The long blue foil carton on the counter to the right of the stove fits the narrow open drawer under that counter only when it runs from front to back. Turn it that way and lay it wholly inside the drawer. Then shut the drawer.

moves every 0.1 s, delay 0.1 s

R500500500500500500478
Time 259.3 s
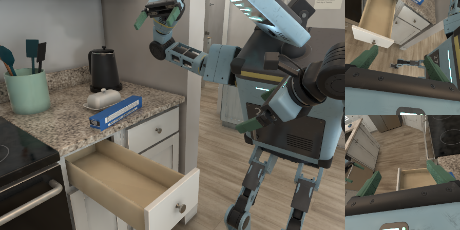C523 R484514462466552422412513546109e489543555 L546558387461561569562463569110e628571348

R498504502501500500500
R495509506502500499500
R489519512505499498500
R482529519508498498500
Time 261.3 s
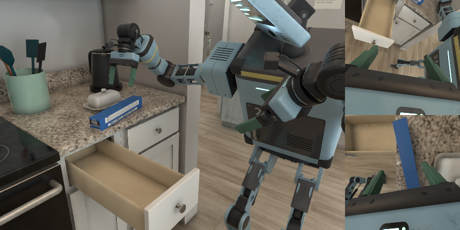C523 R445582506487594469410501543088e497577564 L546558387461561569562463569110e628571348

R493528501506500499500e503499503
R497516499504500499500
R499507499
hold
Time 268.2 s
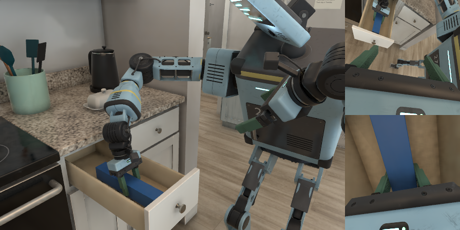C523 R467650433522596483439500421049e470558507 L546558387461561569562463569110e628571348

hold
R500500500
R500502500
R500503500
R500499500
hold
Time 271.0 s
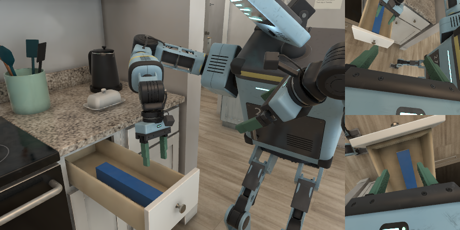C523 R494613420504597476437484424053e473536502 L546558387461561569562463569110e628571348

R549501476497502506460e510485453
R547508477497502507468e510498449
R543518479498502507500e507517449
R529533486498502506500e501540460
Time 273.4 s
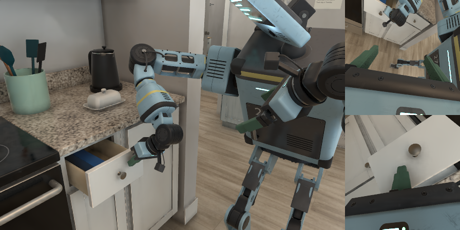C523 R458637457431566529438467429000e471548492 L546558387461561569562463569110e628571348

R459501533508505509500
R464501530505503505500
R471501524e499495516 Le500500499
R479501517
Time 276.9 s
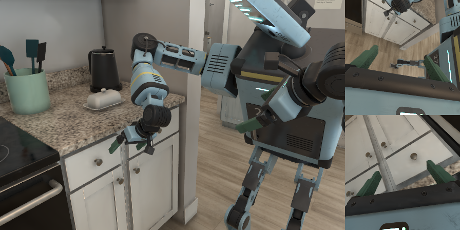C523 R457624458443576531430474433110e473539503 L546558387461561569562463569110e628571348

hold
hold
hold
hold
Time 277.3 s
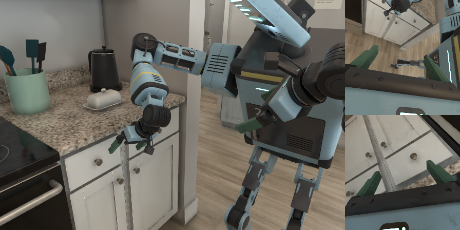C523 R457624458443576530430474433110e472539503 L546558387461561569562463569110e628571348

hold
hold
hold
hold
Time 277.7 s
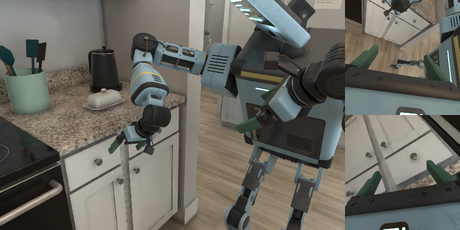C523 R457624458443576530430474433110e473539503 L546558387461561569562463569110e628571348

hold
hold
hold
hold
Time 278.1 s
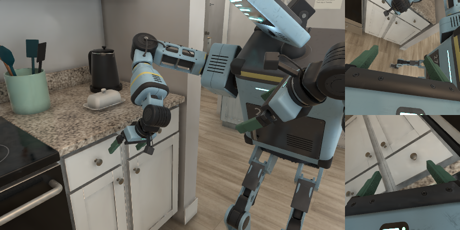C523 R457624458443576530430474433110e473539503 L546558387461561569562463569110e628571348

done
